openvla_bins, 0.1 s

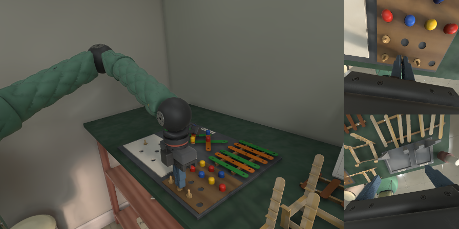R 358 80 185, 8 94 34, 55 24 -80, 110. L 23 195 607, 8 94 34, 55 24 -80, 4. Base. Camera 422, -9 -94 -34

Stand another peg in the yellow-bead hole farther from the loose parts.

128 128 128 128 128 128 255 128 122 126 128 128 128 1 128 128 128
